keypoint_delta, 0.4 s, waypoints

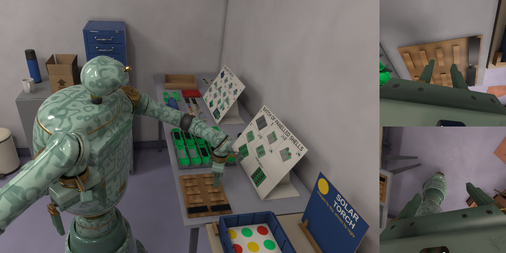R -245 578 502, 1 100 0, -64 1 -77, 110. L 163 815 925, 0 100 1, -19 1 -98, 40. Base. Camera 895, 3 51 86, 100 -6 0

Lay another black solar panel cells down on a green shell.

R499500500501500500501500500 L510511414523500498479501498 B500500500
